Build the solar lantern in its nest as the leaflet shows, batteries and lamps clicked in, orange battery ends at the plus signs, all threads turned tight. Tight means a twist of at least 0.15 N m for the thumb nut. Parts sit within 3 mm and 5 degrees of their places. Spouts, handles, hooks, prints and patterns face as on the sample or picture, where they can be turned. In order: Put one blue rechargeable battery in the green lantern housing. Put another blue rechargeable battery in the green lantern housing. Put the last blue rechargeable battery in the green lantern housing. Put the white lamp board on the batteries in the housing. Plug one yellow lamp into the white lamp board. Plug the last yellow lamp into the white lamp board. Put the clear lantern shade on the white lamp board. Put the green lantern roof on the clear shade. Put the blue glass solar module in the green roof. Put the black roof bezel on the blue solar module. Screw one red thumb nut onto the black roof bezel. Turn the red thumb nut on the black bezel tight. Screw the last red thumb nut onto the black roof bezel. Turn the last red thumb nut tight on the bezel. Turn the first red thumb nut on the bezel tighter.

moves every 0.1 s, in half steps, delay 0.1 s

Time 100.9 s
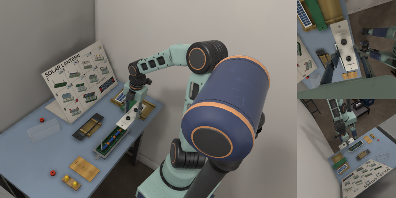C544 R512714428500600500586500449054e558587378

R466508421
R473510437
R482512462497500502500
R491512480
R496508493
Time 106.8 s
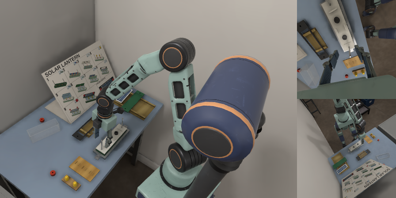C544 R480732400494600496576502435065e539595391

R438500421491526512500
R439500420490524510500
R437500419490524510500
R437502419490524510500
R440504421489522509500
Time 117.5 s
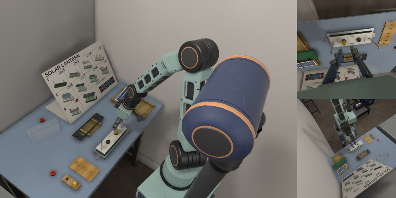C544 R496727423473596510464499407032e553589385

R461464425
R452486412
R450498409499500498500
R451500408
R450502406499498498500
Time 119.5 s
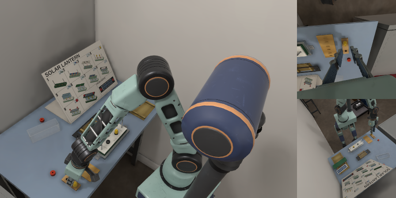C544 R459737354477597508466500406032e521595360

hold
hold
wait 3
R500514504
R501528506
R500542504500498500500
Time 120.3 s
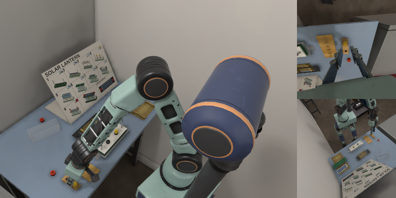C544 R459738354477597509466500406032e520595359

R498544501
R500538500
R500524500
hold
R500502500
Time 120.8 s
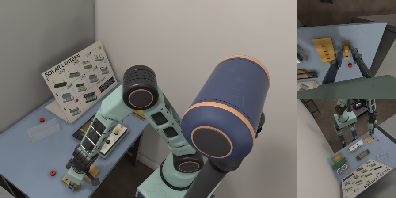C544 R459748355477597508467500406032e512600354

hold
hold
R500500500500500500468
hold
hold
hold
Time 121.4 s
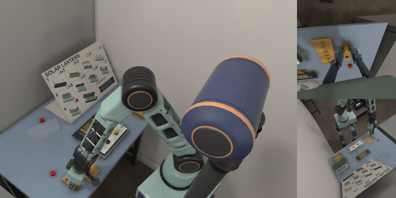C544 R459748355477597508467500406025e512600354

hold
hold
hold
hold
hold
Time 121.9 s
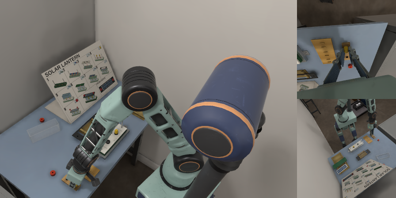C544 R459748355477597508467500406017e512600354

hold
R500494500
R500484500
R500464504
R502442511
R504430530
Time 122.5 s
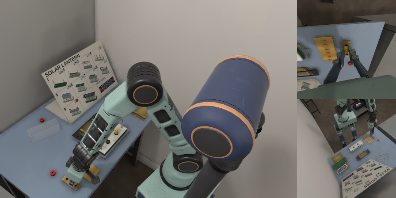C544 R459742355477597509467500406017e515598356

R508434558
R509450580
R511468595
R512484600
R514494603
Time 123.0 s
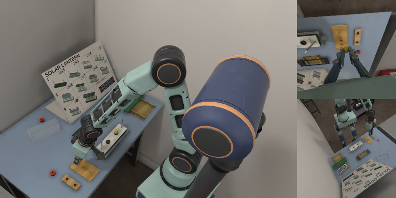C544 R462729374477597508467500406017e531591370

R519500605e525506555
R525500603
R538500594
R556500581
R572502565
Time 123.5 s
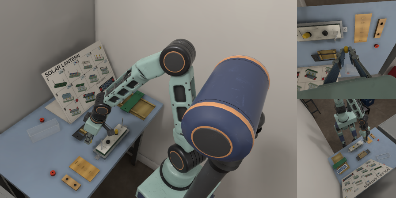C544 R471728403477597508467500405017e541592385

R583502544
R575512526
R554524513
R530528508
R514522504
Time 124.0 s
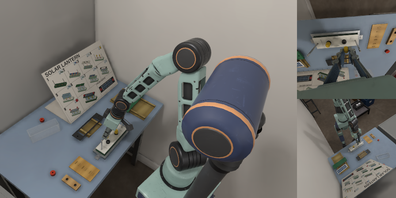C544 R488733410476597508467500405017e548591387

R503514501
hold
R500502500
hold
hold
hold
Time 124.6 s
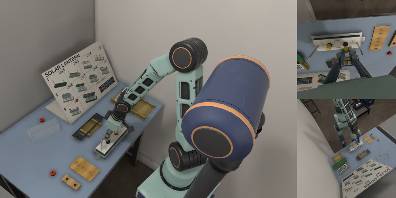C544 R488735410477597508467500406017e547592388

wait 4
R500510500
R500518500499500498500
R500522500
R500518500
R500516500
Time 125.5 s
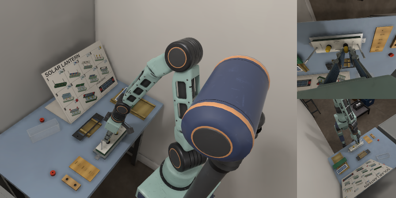C544 R488739410478597508467500406016e543593390

R500514500
hold
hold
hold
R500514500
R500522500
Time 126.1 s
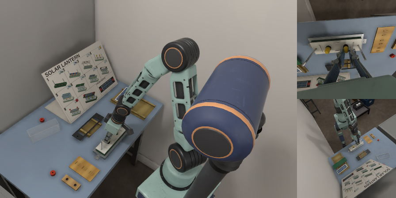C544 R488740410477597508467500406016e541594390

R498526501
R498526501
R498530501
hold
hold
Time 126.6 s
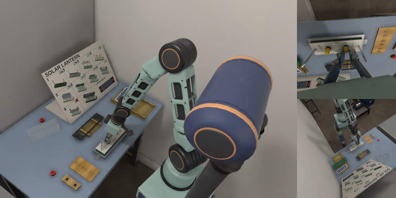C544 R488741410477597509467501406016e539595390

R498528501
R498520501
R500510500
R500504500
R500502500
hold
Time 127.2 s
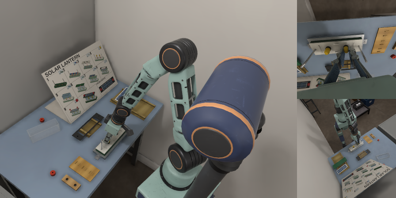C544 R488741410477597508467500406016e540595390

hold
R500502500500500500515
hold
hold
hold
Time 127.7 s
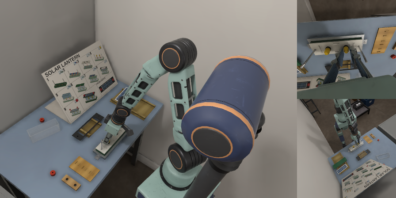C544 R488741410477597508467500406030e540595390

R500498500
R500490500
R500476500
R500460500
R496446500499498498500
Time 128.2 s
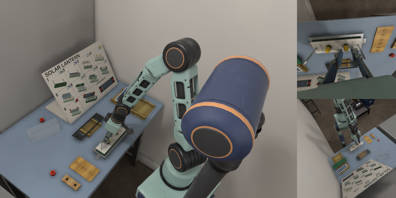C544 R488736410477597508467500406032e545592388

R483436503499490498500
R465436504498480501500
R440452507498474501500e517508529
R416474511497470499500e487526558
R401492513496466500500e466540573
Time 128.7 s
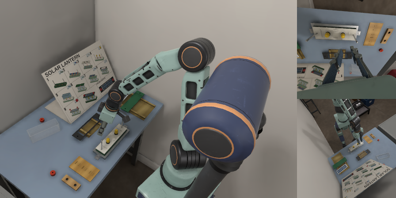C544 R478723411477597504482500402032e553591388

R399500513497464502500
R401500513498464504500
R403502512498466504500
R403502512499466505500
R401500513500464507500
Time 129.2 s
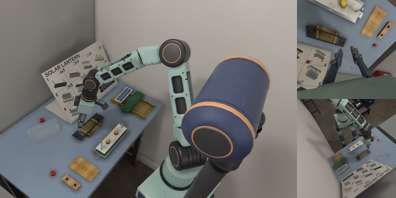C544 R451722415477597493515496401032e541604407

R403500512500464507500
R403500512500466507500
R401502513500468507500
R401500513499468510500
R403504512499470510500
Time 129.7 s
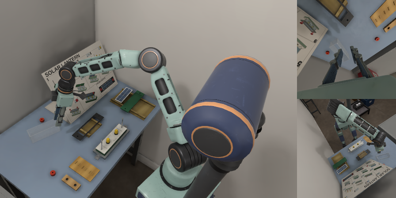C544 R424722418475595483547497412032e525623418

R412512512501474509500
R435524508501480506500
R460530507501488506500
R480526505500494504500
R494516501
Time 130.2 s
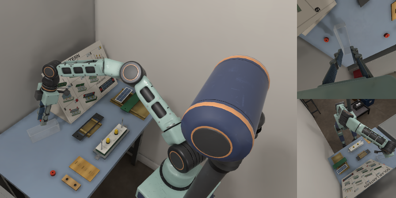C544 R407728420474594477563499423032e509642419

R500508500
R501504502
hold
hold
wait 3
R500508500500500500532
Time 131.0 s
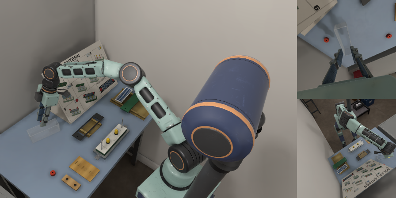C544 R407729420474594478564499423032e509643419

R502516499
R501520497
R502520499e502514508
R502522499
R500522500
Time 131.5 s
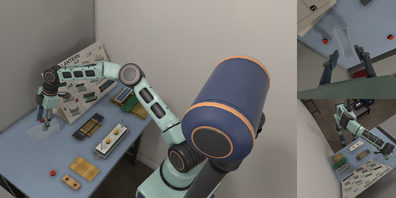C544 R407734420474594478564499423064e508645420

R500522500501500502500
R500522500
R500522500
R499520498
R500520500
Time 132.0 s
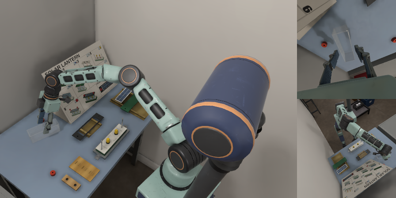C544 R407740420473594478564500423064e508649421

R501518502
hold
R500504500
hold
hold
R500500500500500500480
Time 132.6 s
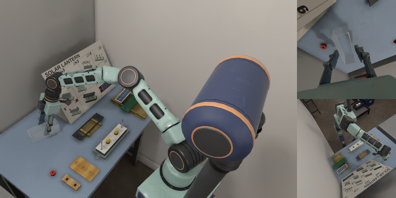C544 R407743420473594478564500423064e508650421

hold
hold
hold
hold
hold
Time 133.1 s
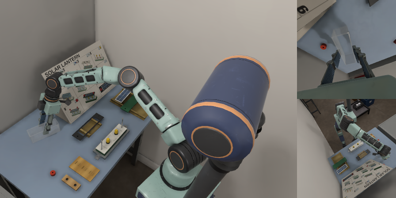C544 R407743420473594478564500423047e508650421

R500500500500500500496
hold
R500492500
R500482500
R502460499
R509434499500496500500
R527416498500492500500
R551416496500490500500
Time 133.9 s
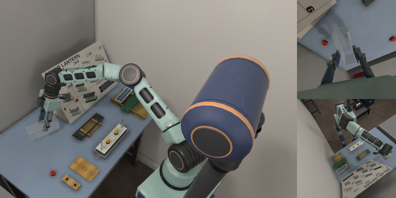C544 R408732420473594478565501424047e512642421

R573434495499488498500
R593458492499486498500
R604482493499486498500e590456524
R611494496497486499500e592464523
R611498500497484499500e589468518
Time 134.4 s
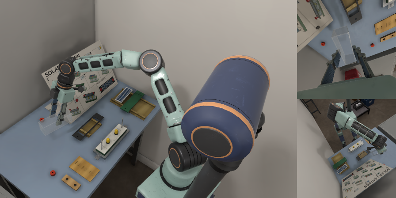C544 R431720418476594476573501432047e534626425

R608500502499484498500e586472513
R608502507499486498500
R609502513499486498500
R609500516499486498500
R608502518499486498500
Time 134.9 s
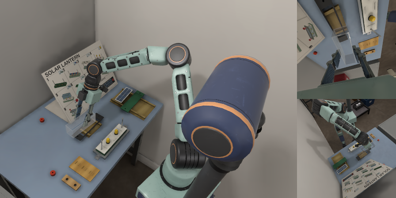C544 R458719420479594473581501441047e553620427

R596506518497488499500
R578512515497492499500
R554516510499494498500
R531514505
R513510502
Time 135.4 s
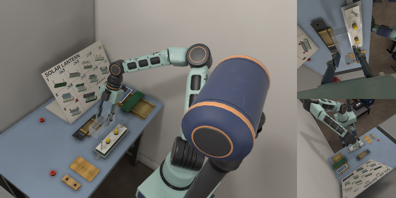C544 R481722424481594470586501448047e571619426

R505508501
hold
hold
hold
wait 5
R509500495
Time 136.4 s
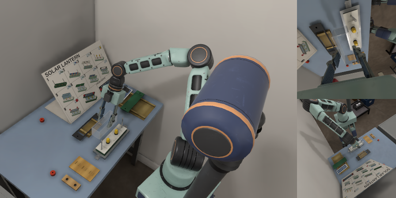C544 R482723424482594470586500449047e571619426

R519500489e519498496
R531500482
R538504478
R538512478
R533524481
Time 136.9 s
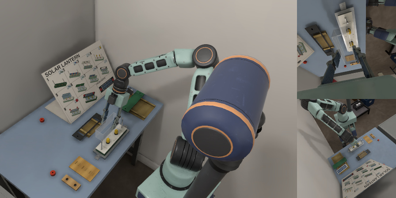C544 R488724421482594470586501449047e577617424

R519536489
R505540497
R500532500
R500520500
R500514500
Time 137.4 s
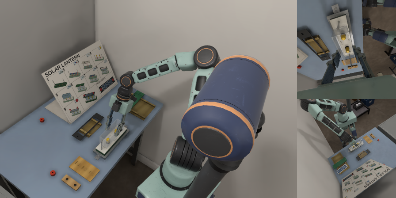C544 R493732418482594470586500449047e578619426

R500512500
R500510500
R500508500
hold
hold
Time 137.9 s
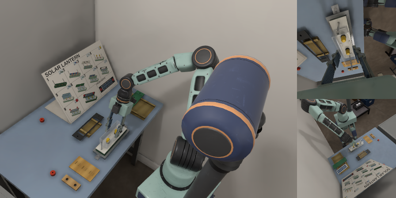C544 R493735418482594470586500449047e577620427

R500504500500500500524
hold
hold
hold
hold
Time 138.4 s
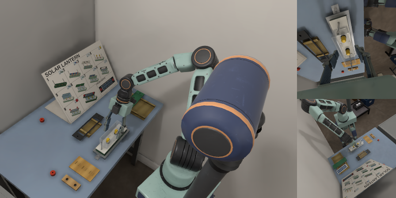C544 R493736418482594470586500449071e577621427

hold
R500494500
R500484500
R501470502
R502456503
R507454519503500498500
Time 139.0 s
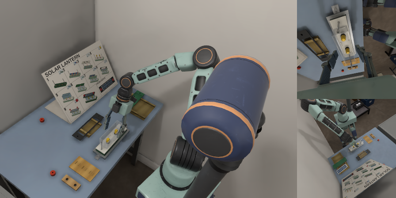C544 R493732418482594470586500449071e578619425

R512462541509500495500
R519472565514500492500
R527484586519498489500
R530492596522498487500e486490492
R529496599526500485500e481490495
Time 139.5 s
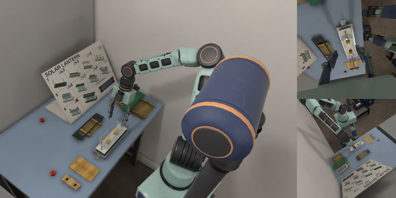C544 R497723431487597480586501449071e579613420

R530498600528500484500
R530500600529498483500
R532500599529498483500
R531500598528500484500
R531502598528500484500
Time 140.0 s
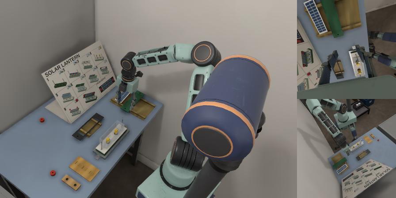C544 R505722458502600504587500450071e572611419

R528508597528500484500e474510511
R526516593526498485500e475518517
R527526586524498486500e474522520
R521536569522500490500
R513540543517500493500
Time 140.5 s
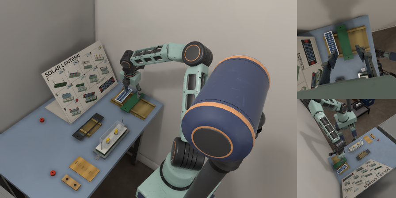C544 R514726484515595526587499451071e565615423

R506538522509498495500
R502526508
R500514500503500501500
R499508498
hold
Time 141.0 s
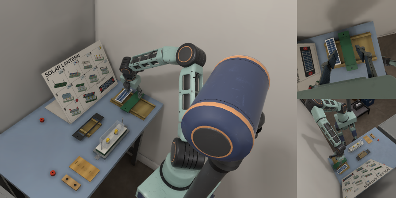C544 R515733490519592534587500451071e561618426

hold
hold
hold
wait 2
R500510500
R502524499
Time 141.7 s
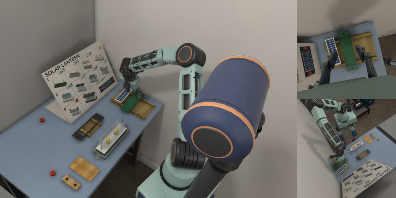C544 R515734490519592534587500451071e561618426

R502542499
R502554499
R500552500
R500540500e496526516
R500528500
